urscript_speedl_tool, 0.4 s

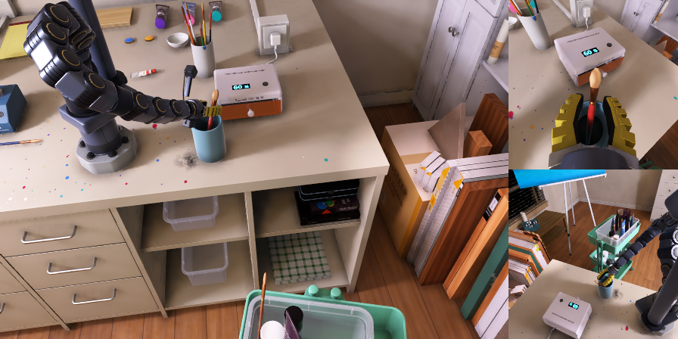R -156 691 878, 40 54 74, 88 1 -48, 31. Camera 1611, -4 73 68, 100 5 0

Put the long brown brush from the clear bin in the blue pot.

speedl(in_tool([-0.020, 0.067, -0.149, -0.02, -0.48, -0.07]), a=5)
rq_move(171)
